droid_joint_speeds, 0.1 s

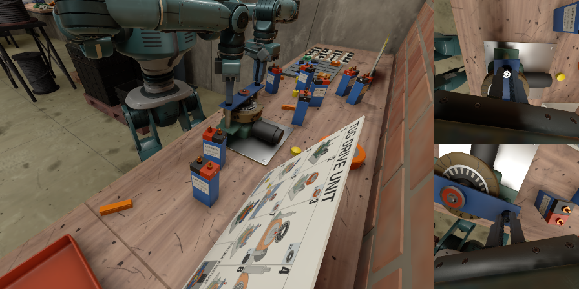R joints 103 5 -97 99 -78 81 -140, 360 63 1036, -1 1 -100, 78 -62 -2, 12. L joints 91 71 -84 138 -84 95 164, 302 246 1039, 1 0 -100, 99 11 1, 12. Torso joints 440. Base. Camera 789 -303 1315, -62 46 -64, 59 80 1

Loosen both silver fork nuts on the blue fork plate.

[0.00, 0.00, 0.00, 0.00, 0.00, 0.00, 0.00, 1.00, 0.00, 0.00, 0.00, 0.00, 0.00, 0.00, 0.00, 1.00, 0.000, 0.000, 0.000, 0.00]
